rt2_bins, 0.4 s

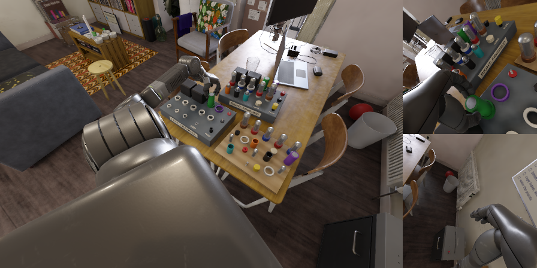R 554 -227 1335, 0 0 -100, 100 0 0, 96, tips 15 -12 123, 21 106 124, 4 106 125, -13 107 122, -28 104 102. L 426 593 885, 2 -1 -100, -100 0 -2, 34, tips 15 -23 124, 24 -72 125, 7 -72 125, -10 -43 56, -22 -41 51. Base. Head 58 54. Camera 32 63 1452, 31 49 -82, 85 -53 0

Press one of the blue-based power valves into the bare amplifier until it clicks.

0 128 128 128 128 128 128 0 128 128 128 128 128 128 128 128 128 128 128 128 128 128 128 146 84 140 128 128 128 141 128 128 128 128 128 128 128 127 128 128 129 131 128 130 132 128 128 128 128 128
